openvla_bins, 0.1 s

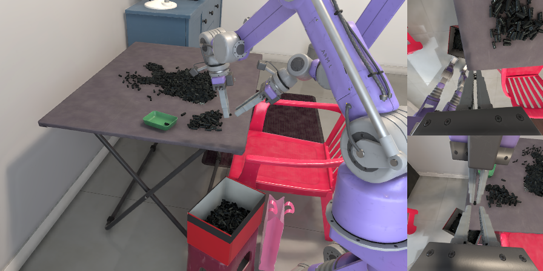R 116 -81 1150, -72 50 48, 21 -50 84, 19. L 75 -74 1163, 19 87 46, 21 -49 84, 6. Camera 1328, 3 -85 -53

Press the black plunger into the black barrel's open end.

127 129 129 128 128 128 60 128 128 128 128 128 128 21
